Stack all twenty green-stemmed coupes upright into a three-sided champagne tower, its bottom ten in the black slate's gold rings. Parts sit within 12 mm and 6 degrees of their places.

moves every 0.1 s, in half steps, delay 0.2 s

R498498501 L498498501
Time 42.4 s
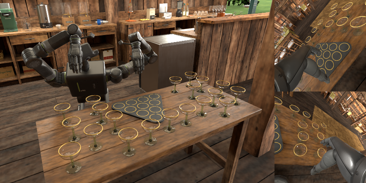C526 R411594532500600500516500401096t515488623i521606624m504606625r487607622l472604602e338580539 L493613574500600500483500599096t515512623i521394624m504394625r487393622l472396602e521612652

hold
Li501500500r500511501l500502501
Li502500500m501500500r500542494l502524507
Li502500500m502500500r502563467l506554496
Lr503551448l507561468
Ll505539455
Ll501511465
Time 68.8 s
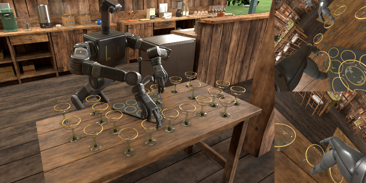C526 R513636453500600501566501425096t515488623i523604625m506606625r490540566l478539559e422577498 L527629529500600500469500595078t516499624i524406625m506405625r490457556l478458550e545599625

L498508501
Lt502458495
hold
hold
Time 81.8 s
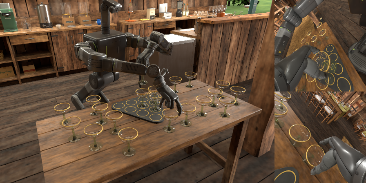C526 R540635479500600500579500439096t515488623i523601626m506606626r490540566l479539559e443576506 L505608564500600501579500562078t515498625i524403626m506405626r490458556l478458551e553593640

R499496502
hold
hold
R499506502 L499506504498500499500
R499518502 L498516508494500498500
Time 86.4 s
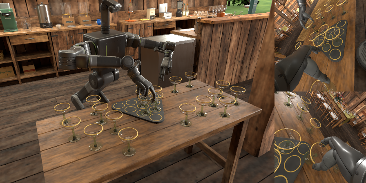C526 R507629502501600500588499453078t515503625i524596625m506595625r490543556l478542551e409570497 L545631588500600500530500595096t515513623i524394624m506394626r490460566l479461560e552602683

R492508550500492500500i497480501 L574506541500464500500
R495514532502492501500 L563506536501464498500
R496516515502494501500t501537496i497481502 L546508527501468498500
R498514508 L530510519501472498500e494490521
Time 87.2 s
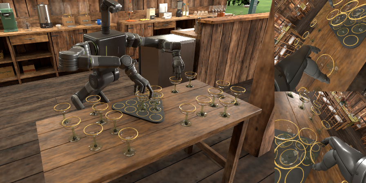C526 R504633517499600500592501460079t515503625i524597625m506595626r489543556l478542551e409572497 L567635600500600500487500599096t515513623i524394624m506394626r490460566l479461560e548597699

hold
hold
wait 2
Rt502539495i497479502
R498498499 L496496499
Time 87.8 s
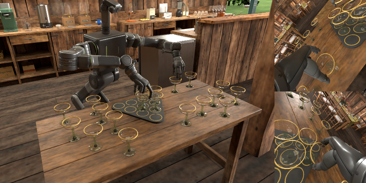C526 R504632517499600500592501460078t515503625i524596625m506595626r489543556l478542551e409571497 L567635600500600500486500599096t515513623i524394624m506394626r490460566l479461560e548597699

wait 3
Rt502540494i498477501m501480498
R498502501 L498502501
R498514501498500499500 L498514501
R496526501496500499500 L497526503
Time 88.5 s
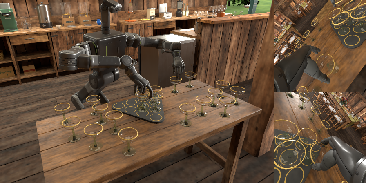C526 R504633517499600500592501460078t515503625i524597625m506595626r489543556l478542551e409571497 L567635600500600500486500599096t515513623i524394624m506394626r490460566l479461560e548597699

R497530503494500498500t501538495i497480501m501481498 L498530501
R497524503t501535496i497481501m501482498 L498526501
R497518503t501533497i497482502m501483499 L498518501499500498500
R498510499t501532498i498483502m501484499 L498508499
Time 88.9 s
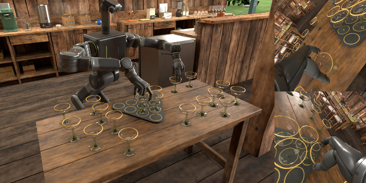C526 R504637517500600498592499460078t515503624i524597625m506595625r489543556l478542551e409574497 L567640600500600500486500599096t515513623i524394624m506394626r490460566l479461560e547599700

R498504499t501530498m501485499
Rt501532498i498482502m501484499 L498500499
Rt501537496i497480501m501482498
Rt502539495i497479501m501481498
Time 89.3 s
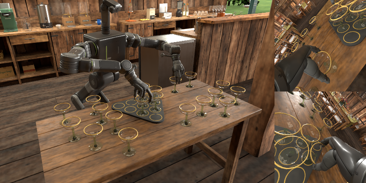C526 R504640517500600497592499460079t515502624i524597625m506595626r489543556l478542551e410575497 L567642600501600500486501599096t515513623i524394624m506394626r490460566l479461560e547599700

Rt502540495
R498498499m501481498
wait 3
R498498501
hold
hold
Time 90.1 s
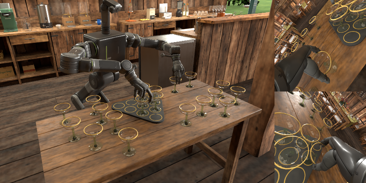C526 R504640517500600497592499460078t515503624i524596625m506595625r489543556l478542551e410575497 L567643600501600500486501599096t515513623i524394624m506394626r490460566l479461560e547600700

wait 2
R498500499t501527499i498487502m501487500 Lt500491502i500509502m500503500
R498502499t500506500i499497500m500497500 Lt500486502i500514502m500509500
Rt500499500i500501500m500501500 Lt500485501i500514501m500511500
Rt500499500i500501500m500501500 Lt500499500i500499500m500511500
Rt500499500i500501500m500502500 Lt500494501i500502501m500501500
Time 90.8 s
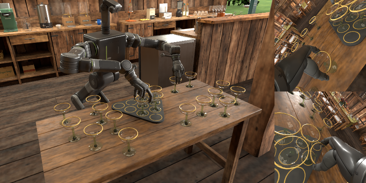C526 R504640517500600497592498460081t515501624i524597625m506596625r489543556l478542551e410575496 L567643600501600500486501599087t515504625i524404626m506400626r490460566l479461560e547599700

Rt500499500i500501500m500503500 Lt501476502i499512502m500507500r500500498l500500498
R498496501t500492500i499502501m500507500r500499502l500499501 Lt502457498i498522501m500514499r500500497l501500497
R498490501t500487498i499505500m500509500r500499504l501497503 Lt502455495i498525500m500519498
R498480499t500490498i499505499l501498505 L498494501i498527499m500521497r500500497l501499497
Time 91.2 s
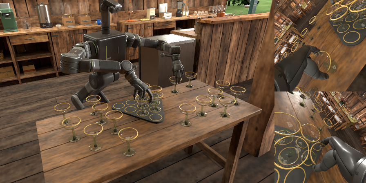C526 R504640517500600497592499460086t515498624i524600625m506599625r489543556l478542551e410575496 L567643600501600500486501599081t515500625i524404626m506404626r490460565l478461558e547600700

R496470499t500496499i500505498r500499506l501499503 L498490501m500521498r500500497
R495458495i500502499l500500502 L498478501502500501500i498526500l500500498
R494452484i500501500r500499504l500500502 L496468499502502501500i498525500r500500497l500500498
R489462456500506500500r500499503 L493456496500506500500
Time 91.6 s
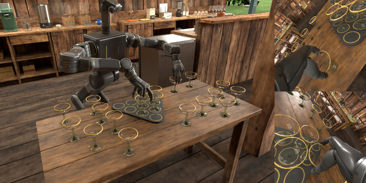C526 R504636517500600497592499460096t515487623i523605624m506606626r490541562l479539555e409574497 L567642600501600500486500599078t515498625i524405625m506405625r490460561l479460555e547599700

R481476426500510500500r500500502l501500502 L486446492500510500500t503458495r500499497l500499498
R475492402502518501500 L465440482500510500500
R471498388502522501500l501500502 L444438470500510500500
R470502382502526501500l500500502e468502502 L424442460500510500500r499499499l500499498
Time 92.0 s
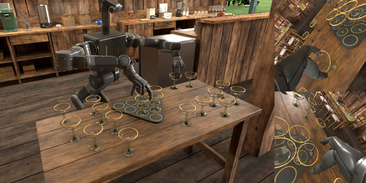C526 R501630504500600498589499454096t515488623i523606624m506607626r490540566l479539558e403572497 L564632599500600500491500600078t515498625i524405625m506405625r490459558l479459552e549597698

R470502382502526499500e477500502 L417442454500512500500
R470500382501526498500 L413444453499510502500
R471500380500526500500 L411442453499510502500t504458495r500498499
R470502382500526500500 L411444453500510500500
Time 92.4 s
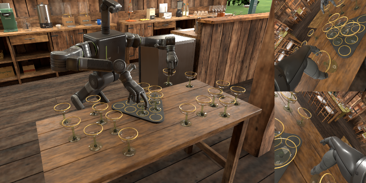C526 R496631483500600500581500441096t515488623i523606624m506607626r490541566l478539560e398572497 L551622591500600500498500600078t515498625i524405625m506405625r490458557l478458551e551597691

R472502384500526500500 L411442453500512500500
R470502384498526499500 L411446455500510500500e514476413
R473500389498526499500 L413450455499510502500e509472413
R474502399498526499500 L413464455499510502500
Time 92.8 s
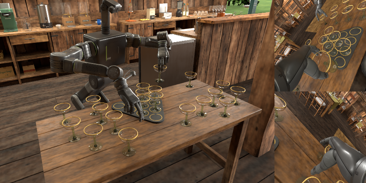C526 R490632456499600501567501426096t515488623i523606624m506607626r490541566l478539560e399574497 L531610580500600500505500600078t516498625i524405625m506405625r490457556l478458551e556593671

R478504413498526499500 L411476455499510502500
R484508438498524499500 L409490454500510500500
R492510461498520499500 L406496451500510500500
R496510478498514501500 L402498450498510499500
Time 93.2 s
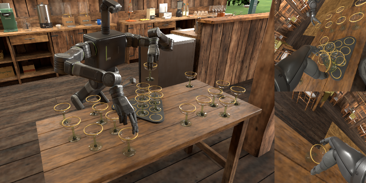C526 R486633438500600500553501415096t515488623i523606624m506607625r490541566l478539560e404575496 L514605570500600501512499599078t516498625i524405625m506405625r490457556l478458551e556590653

R497508489498508501500 L406502451498510499500
L412504457498510499500
L423506462499510502500
L440506471499510502500
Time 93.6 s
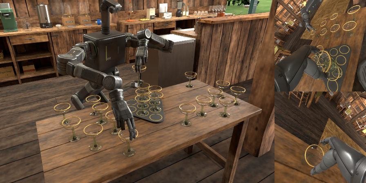C526 R485635434499600500547500412096t515488623i523606624m506607625r490541566l478539560e406576496 L497606560500600501519499598078t516498625i524405625m506405625r490457556l478458551e553589638

L454508479499508502500
L471506486498506499500
L481504493
Lt502458495i497526500
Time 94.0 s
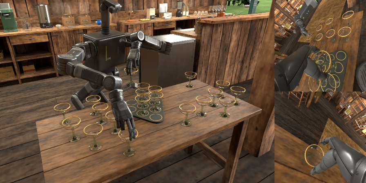C526 R485635434499600500547500412096t515488623i523606624m506607625r490541566l478539560e406576496 L486608554500600501524499597078t516498625i524405625m506405625r490457556l478458551e548589626

hold
hold
hold
hold
hold
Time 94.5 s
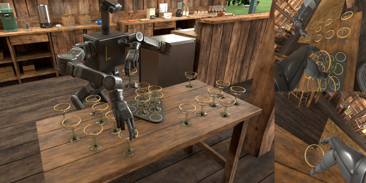C526 R485635434499600500547500412096t515488623i523606624m506607625r490541566l478539560e406576496 L484608553500600500525500597078t516498625i524405625m506405625r490457556l478458551e547589624

R501496504 L501496504
hold
hold
Lt501458495m501520498
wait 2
R499508504 L500508506
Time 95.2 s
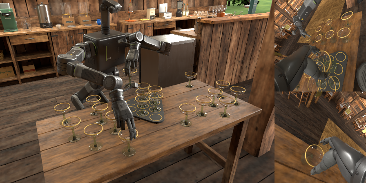C526 R486635434499600500547500412096t515488623i523606624m506607625r490541566l478539560e406576496 L484608553500600500525500597078t516498625i524405625m506405625r490457556l478458551e547589624

R497520503501500498500 L500522508498500499500
R497528503 L499544510497500497500
R497526503 L500562508497500497500
R499520504 L498580506
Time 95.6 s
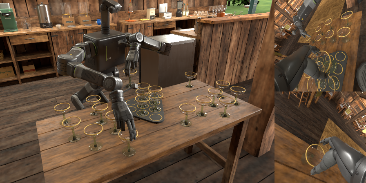C526 R486637435500600500547500412096t515488623i523606624m506607625r490541566l478539560e406577496 L484610554500600500525500597078t515498625i524405625m506405625r490457556l478458551e547591625

R499512504 L499590504498500499500e498552522
R499504502 L499586502
L501572502
L499556504
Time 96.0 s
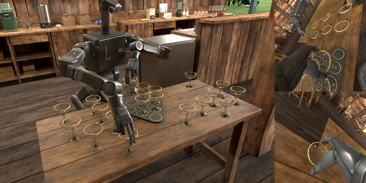C526 R485642435500600500547500412096t515488623i523606624m506607626r490541566l478539560e406579496 L484626554501600498525501597078t515498625i524405625m506405625r490457556l478458551e547600629

L499542504
L499526502
L501514502
L501504502
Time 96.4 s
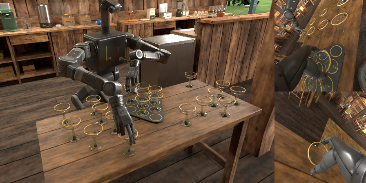C526 R485642435500600500547500412096t515488623i523606624m506607625r490541566l478539560e407579496 L484638554501600498525502597078t515498625i524405625m506405625r490457556l478458551e546607632

hold
hold
hold
L499498502
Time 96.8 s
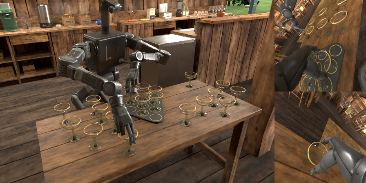C526 R485642435500600500547500412096t515488623i523606624m506607625r490541566l478539560e407579496 L484640554501600498525502597078t515498625i524405625m506405625r490457556l478458551e546608633

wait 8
Rt500510502i500493502m500495500 L501500502t501475499i498516501m500512499
Rt500515502i500487502m500490500 L501502502500498500500t500496500i500503500m500502500
Rt500515501i500486501m500489500 Lt500501500i500499500m500499500
Rt500499500i500502500m500488500 L501500504500500500500t500501500i500499500m500498500
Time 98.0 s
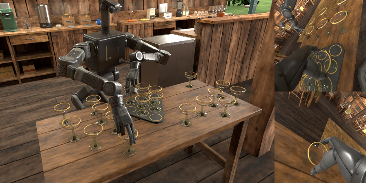C526 R485642435500600500547500412096t515489623i523605625m506606625r490541566l478539560e407579496 L484640554501600498525502597079t515499625i524405625m506405625r490457556l478458551e546608633

Rt501508502i500499501m500499500 L501500502t500501500i500498500m500498500
Rt501526501i499488502m500494500r500500498l501500498 Lt500501500i500498500m500498500
Rt502544497i499476502m500487499r500500497 L499496502t500507500i499497501m500493500r500502502l500501502
Rt503545496i498475502m500482499l501500497 L499490504t501511498i499494500m500491500r500503504l500501503
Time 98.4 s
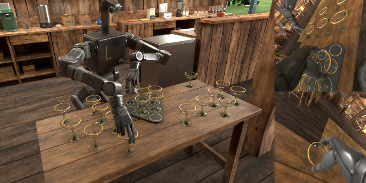C526 R485642434500600500547500412087t515496624i524601626m506594626r490541566l478539560e407579496 L484640554501600498525502597084t515501624i524402625m506403625r490457556l478458551e546609633

R499494502t503543494i498473501m500479498r500500497l501500497 L499480504t501509499m500493500r500502507l501502506
R499490504r500500497 L501470504i499495499l500501504
R501478504t504543494l500500498 L505458505i500498499r500501503
R501468504r500500497l500500498 L512452510r500500502l500500502
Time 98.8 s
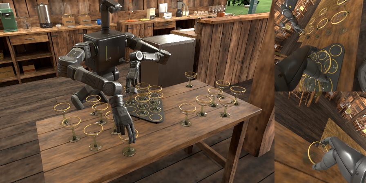C526 R485642435500600500547500412080t514502625i524599626m506595626r490540563l479539556e407579496 L484639554501600498525502597096t515511623i524396625m506394625r490460560l478460554e546608633

R500452508500502500500 L533458522500498500500r500500502
R500442516r500501497l500501498 L558472537502494501500i500498499r500500502
R500428537500502500500 L580484549501492502500r500500502l501500502
R500424560500502500500 L592492559501490502500
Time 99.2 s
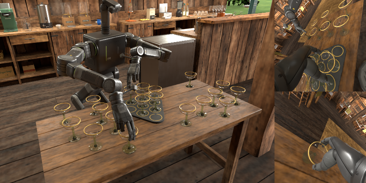C526 R485638435500600500547500412080t515502625i523597625m506595626r490540559l479539554e406577496 L487631556502600498525502597096t516512623i523397625m506394625r490460564l478460557e548603634

R498422576r500501498l500501499 L598496560502490501500
R497424584500502500500 L598498560502490501500l500501501
R497426586 L596498558502490501500
R498430589502502501500 L599500561502488501500e506480605
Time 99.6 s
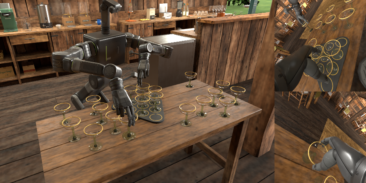C526 R485623445500600500546500411080t515502625i523597625m506595626r490541557l478540552e400572497 L505629567500600499518501598096t516512623i523399626m506394625r490460566l479460559e554602653

R498444591502502501500r500501499l500501499 L599500561502488501500
R498460597502502501500 L598502560500490500500
R497476603 L598502560500490500500
R497484609502502501500e495482505 L598502560500490500500
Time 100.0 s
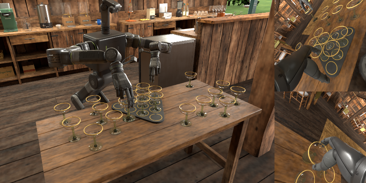C526 R484610462501600500544499410079t515502625i523597625m506595626r490542556l478541551e395567498 L524629579500600500511500599096t516512623i523399626m506394625r490460566l479461560e555598674

R497490615 L599504561500488500500
R499490618501502502500 L598504560501488498500
R499490616501502502500 L598502558501490498500
R497490615 L598502558500490500500
